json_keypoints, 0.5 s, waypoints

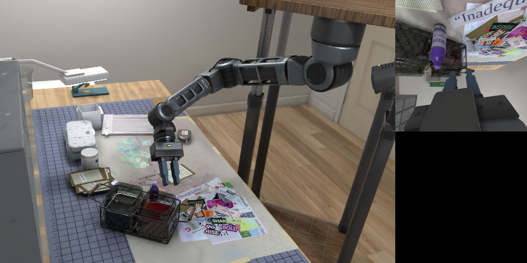R 637 -361 115, 60 49 -63, -71 69 -14, 25. Camera 1564 50 850, -82 -30 -48, -38 92 8
{"arm": {"points": [565.0, -419.5, 191.2, 653.3, -376.8, 118.5, 621.5, -345.6, 112.2]}}

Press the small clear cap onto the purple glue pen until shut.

{"arm": {"points": [565.7, -419.8, 129.7, 654.0, -377.4, 56.8, 622.2, -346.2, 50.4]}}
